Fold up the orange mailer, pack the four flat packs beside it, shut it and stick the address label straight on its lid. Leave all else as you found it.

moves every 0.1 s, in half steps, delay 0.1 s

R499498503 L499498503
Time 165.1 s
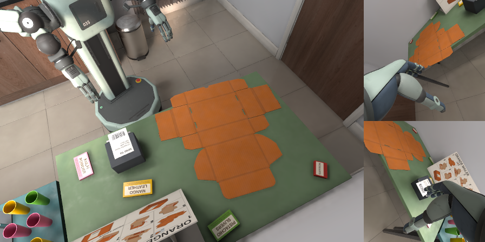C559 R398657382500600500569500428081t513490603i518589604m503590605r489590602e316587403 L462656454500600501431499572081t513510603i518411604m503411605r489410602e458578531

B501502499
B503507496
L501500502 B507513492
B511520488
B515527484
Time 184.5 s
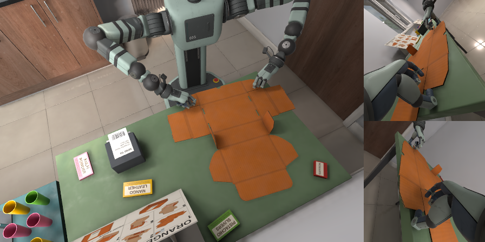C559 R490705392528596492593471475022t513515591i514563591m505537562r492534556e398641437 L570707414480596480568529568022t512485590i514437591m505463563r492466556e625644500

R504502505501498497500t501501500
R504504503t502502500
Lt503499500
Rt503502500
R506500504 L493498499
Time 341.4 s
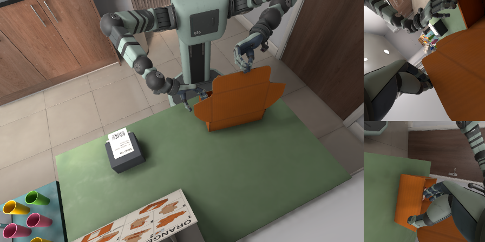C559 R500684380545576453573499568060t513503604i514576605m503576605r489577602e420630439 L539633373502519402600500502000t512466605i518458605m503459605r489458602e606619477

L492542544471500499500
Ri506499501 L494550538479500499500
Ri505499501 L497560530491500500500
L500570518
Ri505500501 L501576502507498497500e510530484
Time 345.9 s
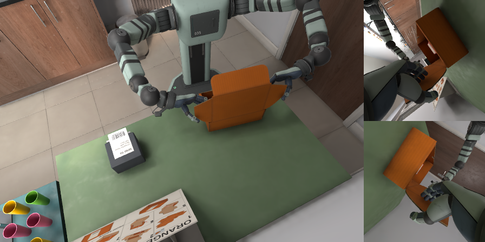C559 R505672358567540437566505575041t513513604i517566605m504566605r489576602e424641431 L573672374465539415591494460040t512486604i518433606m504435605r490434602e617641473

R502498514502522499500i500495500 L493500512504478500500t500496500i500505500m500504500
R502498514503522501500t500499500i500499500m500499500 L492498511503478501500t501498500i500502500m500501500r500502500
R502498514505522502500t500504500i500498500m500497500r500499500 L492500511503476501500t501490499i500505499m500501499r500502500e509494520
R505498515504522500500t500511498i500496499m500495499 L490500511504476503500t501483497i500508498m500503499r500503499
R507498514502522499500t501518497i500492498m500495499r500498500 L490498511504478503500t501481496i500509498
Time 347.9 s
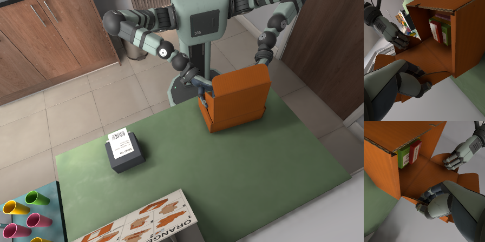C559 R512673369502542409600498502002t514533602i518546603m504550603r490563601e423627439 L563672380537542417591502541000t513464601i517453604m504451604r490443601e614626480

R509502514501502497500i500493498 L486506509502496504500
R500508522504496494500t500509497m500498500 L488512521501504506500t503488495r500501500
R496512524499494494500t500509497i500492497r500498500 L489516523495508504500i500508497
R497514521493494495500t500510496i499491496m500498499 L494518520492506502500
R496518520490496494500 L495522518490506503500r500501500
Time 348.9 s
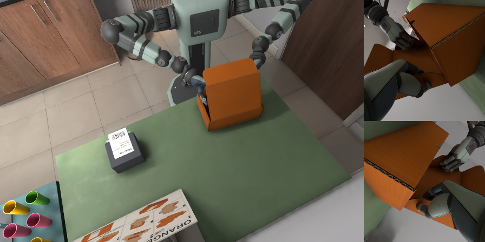C559 R512680377510532406599490507000t514534602i517545604m504547603r490560601e419635437 L559679388532531410593510536000t512464601i517453604m503451604r490445601e619634480

R499524512489494496500 L498530510490506498500
R498522510490496498500r500499500 L499530507490504498500
R499514507493498499500t500511496m500499500r500499500 L500520504495502498500
L501510502499502498500
R499500503r500499500 Lt505488495m500502500r500501500
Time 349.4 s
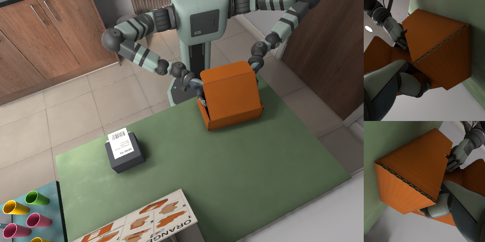C559 R512685379513524404599488511000t514534603i518545604m504547603r490558601e417643435 L559684390529524407594512532000t512464601i517453604m503451604r490446601e622643479

Ri499489495
Rr500499500
Rm500499500 L501500502500500500500
Rr500499500
Rt501512496 L498500501
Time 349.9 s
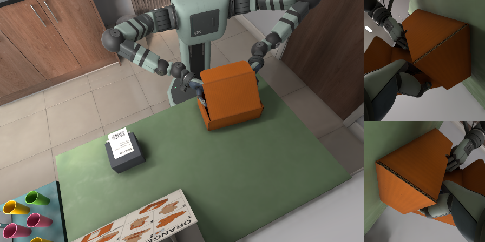C559 R512685379514524404599488511000t514534603i518544604m504546603r490557601e416644435 L559684390529524407594512532000t512464602i517453604m503451605r490446601e622643479

Rr500499500 Lt505487494i500509497m500504499r500501500
L501498502500500500500
hold
hold
hold
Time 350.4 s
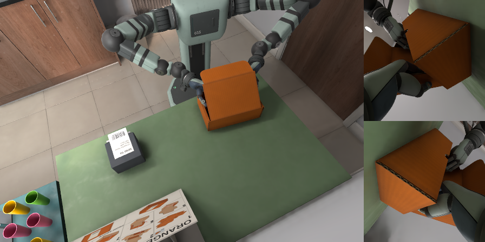C559 R511685379514524404599488511000t513534603i518544604m504546603r490556601e416644435 L559683390529524407594512532000t513464602i518454604m503451605r490447601e622643479

hold
Rt501513495i499488495m500499500r500499500 Lt502493498i499504499m500502500
Lt500501500i500499500m500499500
Lr500499500
hold
Lt501500500i500499500m500499500r500498500
Rt502515494r500499500 Lt501501500i500498500m500498500r500497500
Lt501505500i500495500m500495500r500495500
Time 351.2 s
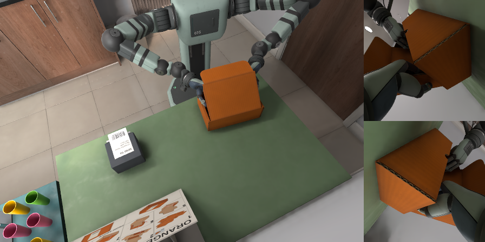C559 R511684379514524404599488511000t514533604i521543604m504545603r490555601e416644435 L559684390529524407594512532003t512466602i518452604m503450605r490446601e622643479

Lt501509501i500494500m500495500
Lt500511502i500495501r500498501
Lt500506502m500499500r500501501
Rt503515494i496488494r500499500 L494498520503506496500t500506501i500495501m500497500r499498501
L487498551508514489500t500506500i500494500m500495500r499495500
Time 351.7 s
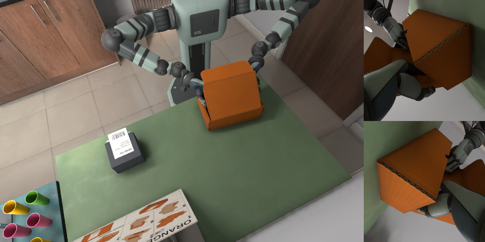C559 R511684379514524404599488511000t514533604i521543604m504545603r490554601e416644435 L559684390529524407594511532019t513477604i518446605m503445605r490442602e622643479

L488494568514520487500t500505500r500496500
R501500502 L494490567519524489500r500499500
L506486559521528492500
L519486549522528496500
L530482539526526499500
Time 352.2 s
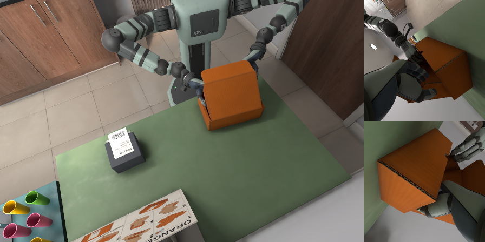C559 R512684379514524404599488511000t513533604i519543604m504546603r490553601e416644435 L557682406511536407599499511029t513482604i518440605m503440605r489439602e627637494

L538476533527526500500
L548468530527524500500
L555458527529522500500
Rt505514495 L544458519529508504500
L523466507524488513500
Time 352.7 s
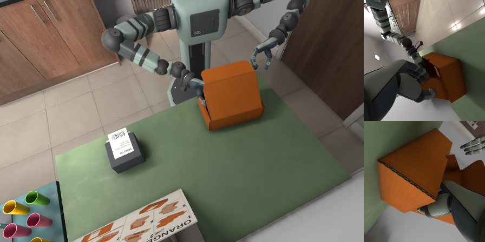C559 R512684379514524404599488511000t513533604i519543604m504546603r490553601e416644435 L569674415491558419599500490029t513482604i518440605m503440605r489439602e630637510

L511470499521476516500
L507472497520472519500
L507474497518472520500e499498498
L507474497518472518500e502504495
L505474497518472518500e499500494
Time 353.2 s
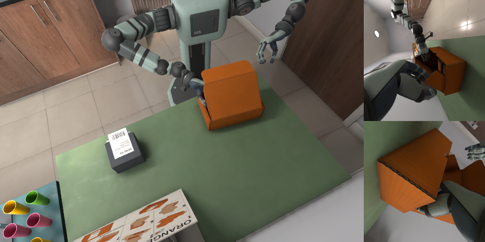C559 R512684379514524404599488511000t514533604i519543604m504546603r490553601e416643435 L572667415497572431598517514029t513482604i518440605m503440605r489439602e630636512

L503474496518474520500
L500472496518474520500
L499474494518474518500
L494474492519472517500t500504500i500496500m500496500r500496500
L491474491520472519500t500507500i500493500m500493500r500493500
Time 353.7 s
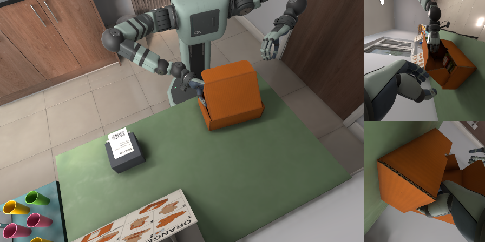C559 R512684379514524404599488511000t514533604i519543604m504546603r490553601e416643435 L573661414500583444586528542029t513482604i518440605m503440605r489439602e628633511

L486474489518472520500t500510500i500490500m500490500r500490500
L483476488518474518500t500512500i500489500m500489500r500489500
L478476486518474518500t500512500i500489500m500489500r500489500
L475476485518474520500
L473476484518472520500
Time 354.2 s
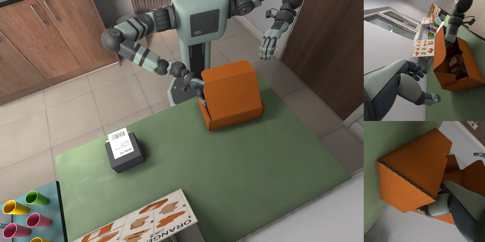C559 R512684379514524404599488511000t514533604i519543604m504546603r490553601e416643435 L568654410496591460566532567059t512496604i518425605m503425605r489425603e623624506

L470478483520472519500
L470478483519474517500
L470480483518474518500
L467484482518472520500
L465488481518472520500
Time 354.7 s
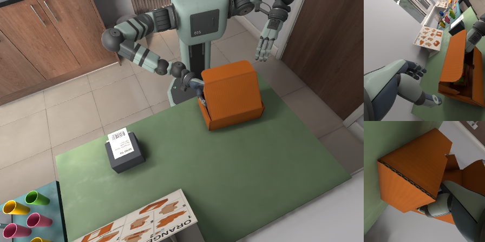C559 R512684379514524404599488511000t514533604i519543604m504546603r490553601e416643435 L560649406488596475541528587064t512499604i518423605m503423605r489422602e614614499

L462490481518474518500
L460494481518474518500
L457500480518472520500
L455504480518472520500
L452508479518474520500
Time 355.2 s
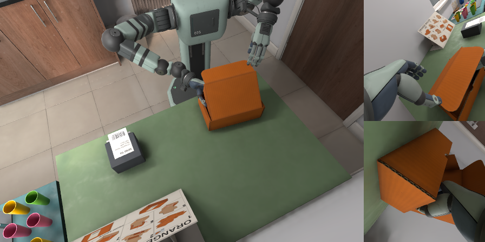C559 R512684379514524404599488511000t514533604i519543604m504546603r490553601e416643435 L549647400475596488512516598064t512499604i518423605m503423605r489422602e603608490

L452512479518474518500
Rt506514494 L452512479519472517500e456500454
L450510479520472519500
L451510481518474520500
L453510480518474518500
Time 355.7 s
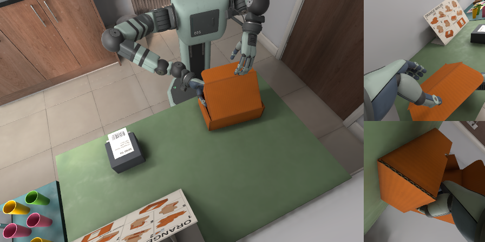C559 R512684379514524404599488511000t514533604i519543604m504546603r490553601e416643435 L535650394461592497485497599064t512499604i518423605m503423605r489422602e591607479

L466508485513480514500
L484504494
L499500503501498502500
hold
hold
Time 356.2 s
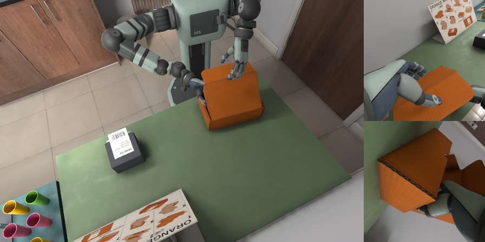C559 R512684379514524404599488511000t514533604i519543604m504546604r490553601e416643435 L528652392454589499474487596064t512499604i518423605m503423605r489422602e583607474

hold
L503498501
L504496503
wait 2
L501502502
L494518501501500502500
L487534500503500501500
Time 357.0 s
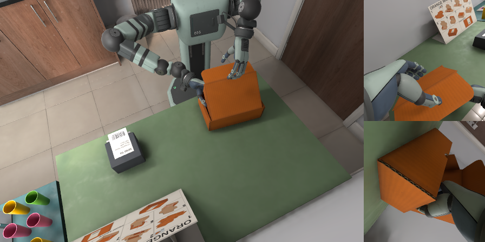C559 R512684379514524404599488511000t514533604i519543604m504546604r490553601e416643435 L528652392454589499475488596064t512499604i518423605m503423605r489422602e584607474

L481542498504500500500
L481542498503500501500
L489530501
Rt504510496i498491496 L499514503498500501500
Rt501504499i499497499 L502504504
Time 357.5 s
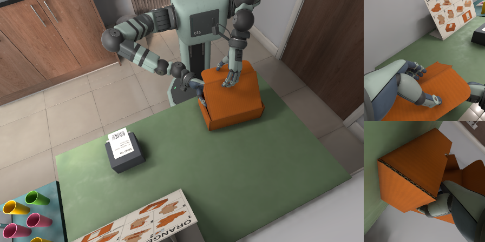C559 R512684379514524404599488511000t514533604i519543604m504546604r490553601e416643435 L524661391453588501475485596064t512499604i518423605m503423605r489422602e583610470

Rt500499500i501500500m500501500
Ri501501500r500501500
Rt501499500m500502500r500502500 Lt500499500
Rt501499500i500501500
Rt502496500i500503500m500504500r500504500
Rt501492500i500510500m500507501r500507500
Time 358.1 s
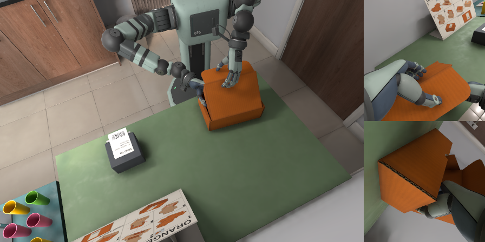C559 R512685379514524404599488511002t513532604i519545605m504548604r490555601e416643435 L524662392453588501475486596064t513499604i518423605m503423605r489422602e583610470

Rt501489500i499509500r500506501 Lt499499500
Rt501489501m500505501r500503501
R498498505501498502500t502492501i499503501m500502501
R490494520501488506500t502490501i499505501m500505501r500503500
R481488538502476513500t501490500i500506500m500506500r500504500
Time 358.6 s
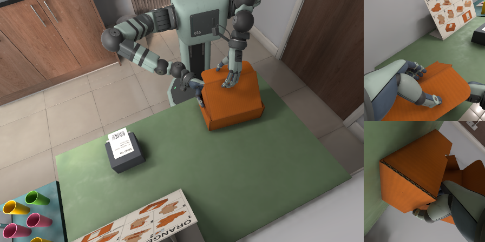C559 R511685380515525404599489513023t513520604i518555605m504555605r490561602e416643435 L524662391453588501475486596064t513499604i518423605m503423605r489422602e583610470

R475484545504470513500t500497500i500505500m500505500r500503500
R475486545507470514500t499502500r500501500
R476490543511472515500r500498500
R474490539516474515500i500499500m500499500
R466484525519474513500t500505500i500495500m500495500r500495500 Lt500500501
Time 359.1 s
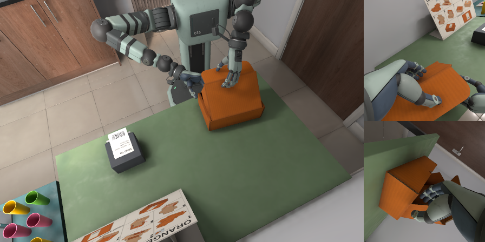C559 R504682391535534413593501538031t513516604i518560605m504560605r490563602e404640448 L524662391453588501475486596063t512499604i518423605m503423605r489422602e583610470

R459480511521476508500t500505500r500495500
R463480502528482502500i500495500m500495500r500495500
R473484500530486499500t500504500i500495500m500495500r500495500
R484488499533490495500t499504500i500495500m500495500r500495500
R488492497535496494500i500495500m500495500r500495500 Lt500500499
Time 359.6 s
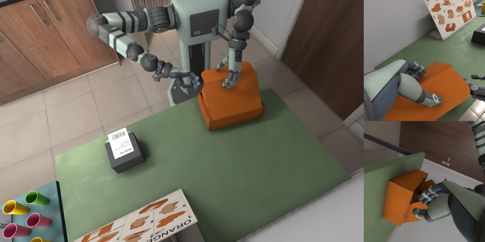C559 R495679394548554431585493553019t513522604i518554605m504553605r490556602e398640456 L524662391453588501475486596064t513499605i518423605m503423605r489422602e583611470

R491494495534498493500t500504500i500495500m500495500r500495500
R495494494532498493500t500504500i500495500m500495500r500495500
R497496495532500493500t500504500i500494500m500495500r500495500
R497498495533500491500t500504500i500494500m500495500r500495500
R499498494533500491500t500505500i500495500m500495500r500495500
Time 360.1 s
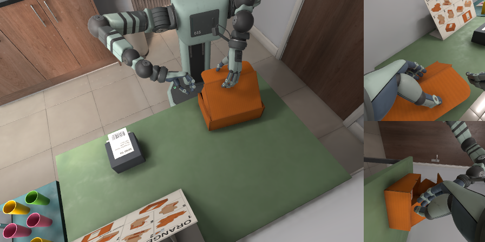C559 R493678392553570452583471548006t513528604i518546606m504546605r490549602e400640453 L524662391453588501475486596064t513499604i518423605m503423605r489422602e583610470

R503500492533500491500t500505500r500495500
R509502491533500491500t500505500r500495500
R512504492534500493500t500505500
R518506491534500493500t500503500i500499500
R522508490533502491500t501506498i499496498m500498499
